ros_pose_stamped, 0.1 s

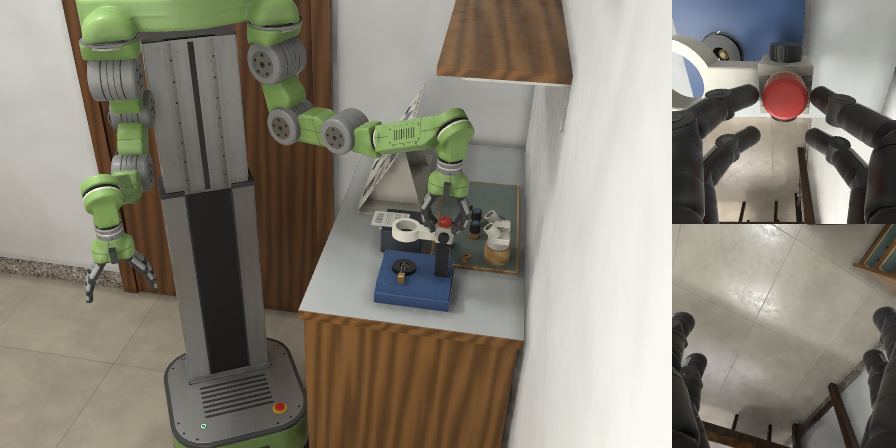R 373 -268 123, 0 0 -100, 0 100 0, 126, tips 18 -74 147, 18 74 147, -18 74 147, -18 -74 147. L 495 497 220, 0 0 -100, 51 86 0, 37, tips 18 26 147, 18 -26 147, -18 -27 147, -18 26 146. Base. Camera 1801 -172 1155, -80 24 -54, 30 95 -1
right_pose: {position: {x: 0.3728, y: -0.2676, z: 0.1233}, orientation: {x: 0.000, y: -1.000, z: 0.000, w: 0.000}}
right_gripper: {position: 0.1261}
right_thumb: {thumb_x: 0.0184, thumb_y: -0.0738, thumb_z: 0.1467}
right_index: {index_x: 0.0184, index_y: 0.0737, index_z: 0.1467}
right_middle: {middle_x: -0.0184, middle_y: 0.0737, middle_z: 0.1467}
right_ring: {ring_x: -0.0184, ring_y: -0.0736, ring_z: 0.1467}
left_pose: {position: {x: 0.4947, y: 0.4972, z: 0.2195}, orientation: {x: -0.266, y: -0.964, z: 0.000, w: 0.002}}
left_gripper: {position: 0.0367}
left_thumb: {thumb_x: 0.0182, thumb_y: 0.0263, thumb_z: 0.1466}
left_index: {index_x: 0.0184, index_y: -0.0265, index_z: 0.1467}
left_middle: {middle_x: -0.0184, middle_y: -0.0268, middle_z: 0.1470}
left_ring: {ring_x: -0.0184, ring_y: 0.0256, ring_z: 0.1461}
base: {forward: 0.0000, left: 0.0000, turn_left: 0.000}

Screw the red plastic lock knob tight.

right_pose: {position: {x: 0.3725, y: -0.2678, z: 0.1232}, orientation: {x: 0.000, y: -1.000, z: 0.000, w: 0.001}}
right_index: {index_x: 0.0184, index_y: 0.0736, index_z: 0.1467}
right_middle: {middle_x: -0.0184, middle_y: 0.0736, middle_z: 0.1467}
left_pose: {position: {x: 0.4953, y: 0.4995, z: 0.2194}, orientation: {x: -0.193, y: -0.981, z: -0.004, w: -0.002}}
left_thumb: {thumb_x: 0.0182, thumb_y: 0.0261, thumb_z: 0.1466}
left_index: {index_x: 0.0184, index_y: -0.0264, index_z: 0.1467}
left_middle: {middle_x: -0.0184, middle_y: -0.0267, middle_z: 0.1471}
left_ring: {ring_x: -0.0184, ring_y: 0.0259, ring_z: 0.1462}
base: {forward: 0.0000, left: -0.0001, turn_left: 0.000}
